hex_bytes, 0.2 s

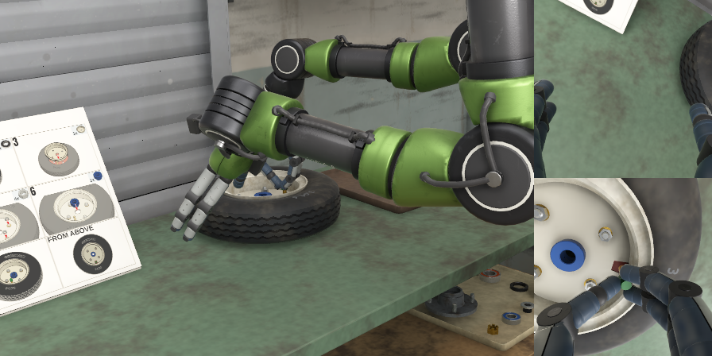R 11 409 1342, 13 99 -6, 90 -14 -40, 0, tips 0 -10 145, 12 6 146, -12 7 146. L -97 352 1055, -39 81 44, 52 -20 83, 126, tips 0 76 145, 12 -74 147, -12 -74 146. Base. Camera 505, -1 29 96, 100 4 0

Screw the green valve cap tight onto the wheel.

800800800800800800FFF8007DC80080082F801800829803800800800800800800000800800800800800800800800800800800800
